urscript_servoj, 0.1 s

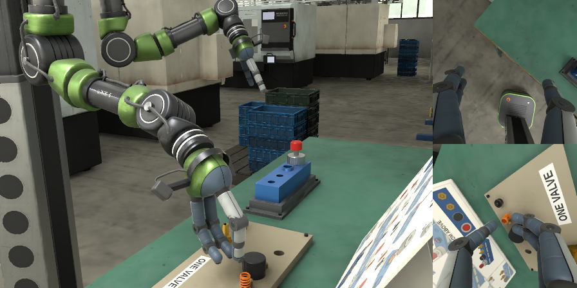R joints 41 -14 96 -32 -23 -141, 388 -525 77, 26 -29 -92, -50 78 -39, 24, tips 0 -21 146, 12 20 147, -12 20 147. L joints 12 -4 116 40 -94 84, 507 236 219, 37 7 -93, 8 -100 -4, 126, tips 0 75 145, 12 -74 147, -12 -74 147. Torso joints 831. Base. Camera 376 -1107 397, 0 97 -26, 100 -1 -3
servoj([0.7134, -0.2377, 1.6700, -0.5501, -0.4000, -2.4554]) # right
rq_move(207) # right
set_thumb([0.000, -0.021, 0.146]) # right
set_index([0.012, 0.020, 0.147]) # right
set_middle([-0.012, 0.020, 0.147]) # right
servoj([0.2050, -0.0687, 2.0219, 0.7006, -1.6490, 1.4686]) # left
rq_move(0) # left
set_thumb([0.000, 0.075, 0.145]) # left
set_index([0.012, -0.074, 0.147]) # left
set_middle([-0.012, -0.074, 0.147]) # left
set_torso([0.831])
set_base([0.000, 0.000, 0.0000])

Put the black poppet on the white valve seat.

servoj([0.7997, -0.2206, 1.6356, -0.4404, -0.3164, -2.5971]) # right
set_middle([-0.012, 0.019, 0.147]) # right
set_base([0.000, 0.000, -0.0001])
